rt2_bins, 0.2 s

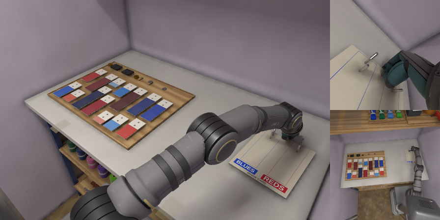R 709 -157 12, 4 -1 -100, 98 -21 5, 0, tips 18 37 67, 13 53 108, 5 37 63. Base. Camera -29 -243 651, 58 53 -62, 65 -76 -4

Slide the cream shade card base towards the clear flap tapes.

0 123 129 127 130 133 128 255 128 128 128 128 126 128 128 128 128 128 128 128
